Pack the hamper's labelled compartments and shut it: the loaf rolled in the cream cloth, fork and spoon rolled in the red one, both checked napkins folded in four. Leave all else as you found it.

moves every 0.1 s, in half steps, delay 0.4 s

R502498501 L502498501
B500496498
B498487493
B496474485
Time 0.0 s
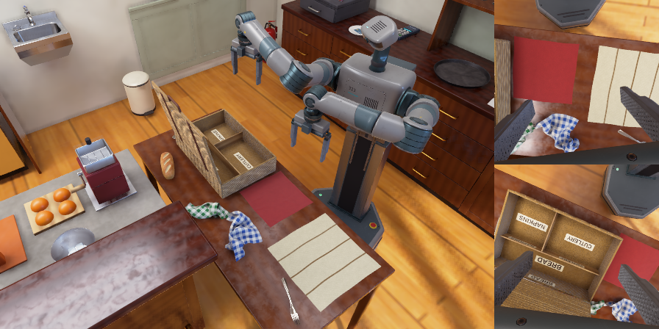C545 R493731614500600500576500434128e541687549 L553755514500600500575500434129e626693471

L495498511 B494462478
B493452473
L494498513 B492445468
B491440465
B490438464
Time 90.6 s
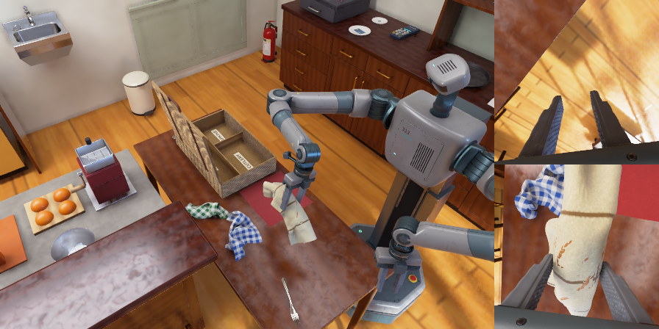C545 R535792476481597487580523555068e528730567 L608793387498598479599500490042e684700369

hold
hold
hold
B500498500
B500489500
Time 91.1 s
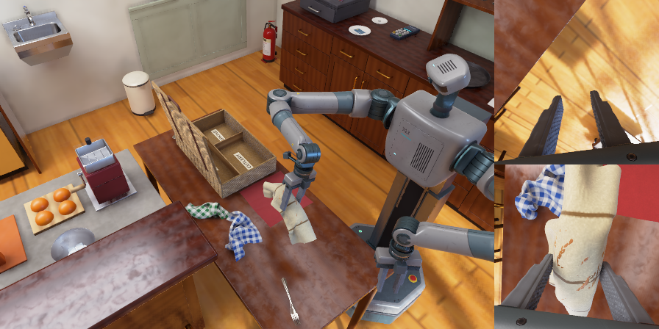C545 R535792476481597488580523555068e528730567 L608793387498598479599500490042e684700369

B500477500
B500464500
B500454500
B500445500
B500439500
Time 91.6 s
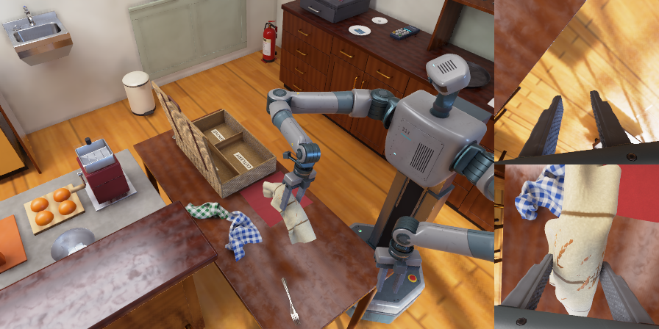C545 R534792477481597488580523555068e527730568 L608794387498598480599500490042e683700370

L503498499 B500437500
B500438500
B500440500
B500445500
B500453500
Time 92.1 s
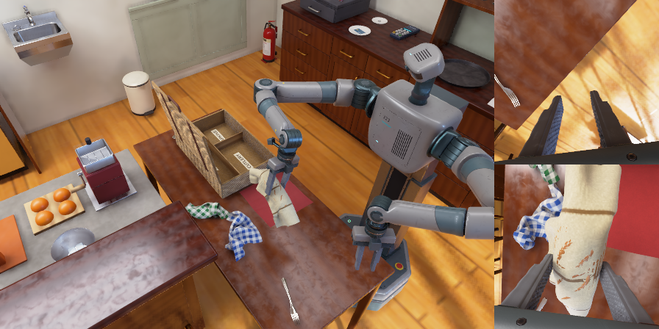C545 R519792499481597488580523555068e512730590 L592793410498598479599500490042e667699392

B500463500
B500474500
B500487500
hold
B500500500
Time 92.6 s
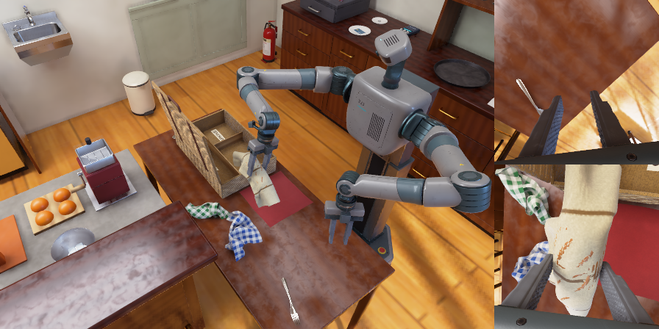C545 R501792525481597487580523555068e495730615 L574793436498598479599500490042e650699417

hold
B500498500
B500497500
B500496500
B500496500
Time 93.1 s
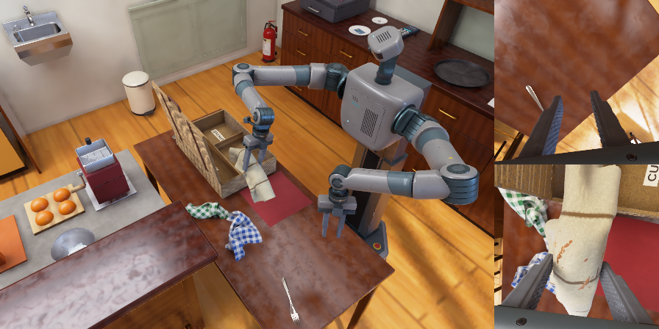C545 R497792530481597488580523555068e490730621 L571793441498598480599500490042e646700423

B500495500
B500495500
B500495500
B500494500
B500493500
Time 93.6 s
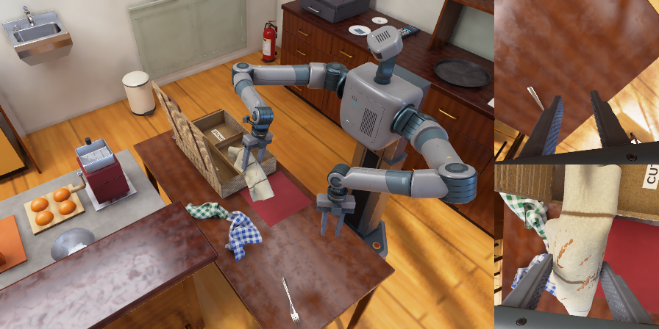C545 R496792532481597488580523555068e490730623 L570793443498598479599500490042e645699424

B500493500
B500493500
B500492500
B500491500
B500491500
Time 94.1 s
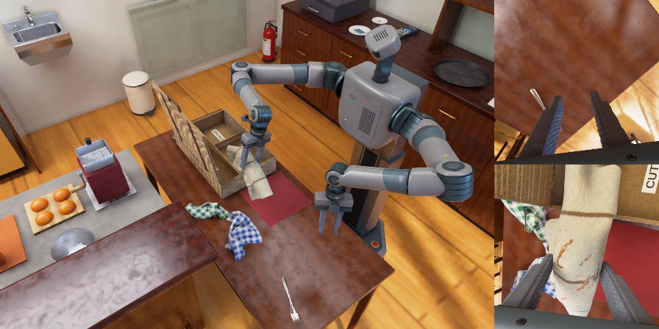C545 R495792534481597488580523555068e488730625 L568793445498598480599500490042e644699427

B500491500
B500491500
B500490500
B500490500
B500490500
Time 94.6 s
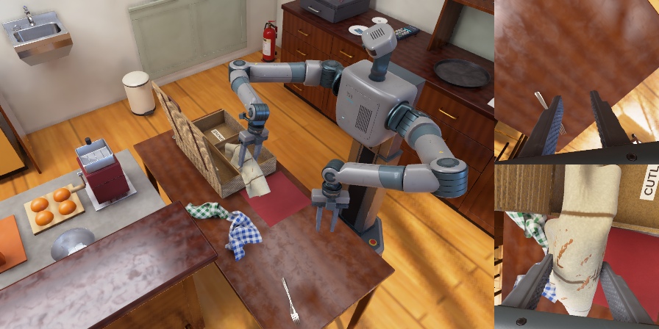C545 R492792538481597488580523555068e485730629 L565793449498598480599500490042e641699431

B500489500
B500489500
B500489500
B500489500
B500489500
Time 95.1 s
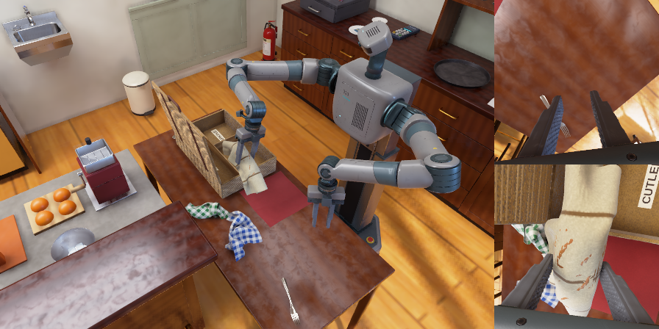C545 R489792542481597488580523555068e482730633 L562793453498598479599500490042e638699435

B500489500
B500489500
B500489500
B500490500
B500490500
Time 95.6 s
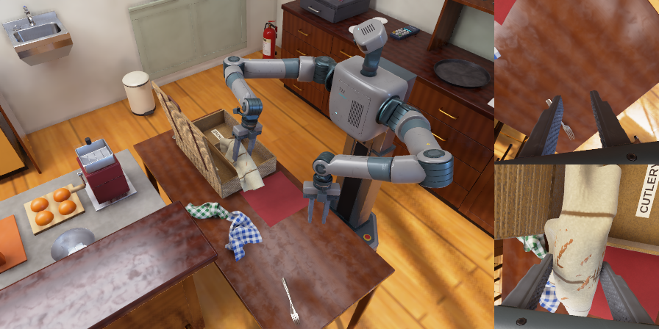C545 R486792547481597488580523555068e479730638 L559793458498598479599500490042e635699440

B500490500
B500489500
B500490500
B500490500
B500491500
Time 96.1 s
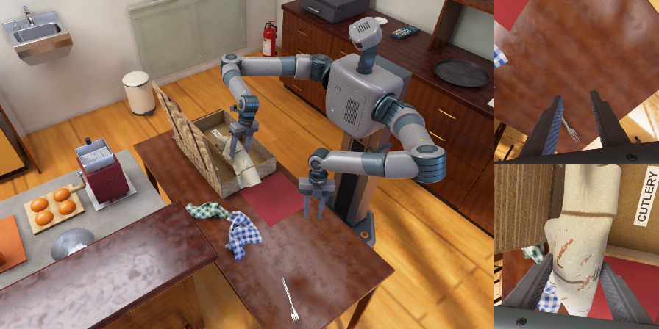C545 R482792552481597488580523555068e476730643 L556793463498598479599500490042e631699445

B500491500
B500491500
B500491500
B500492500
B500493500
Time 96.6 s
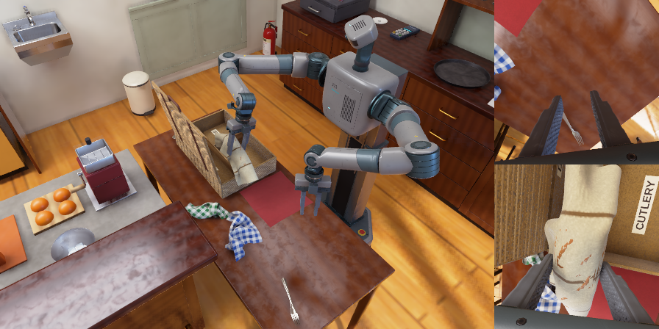C545 R479792557481597488580523555068e472730647 L552793467498598479599500490042e628699449

B500493500
B500494500
B500494500
B500495500
B500495501
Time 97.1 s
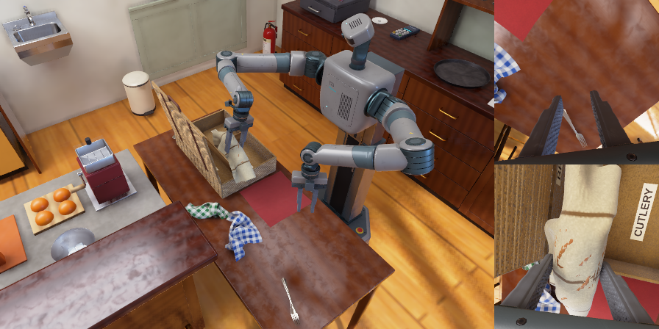C545 R476792560481597488580523555068e470730651 L550793471498598479599500490042e626699453

B500496500
B500496500
B500497500
B500497500
hold
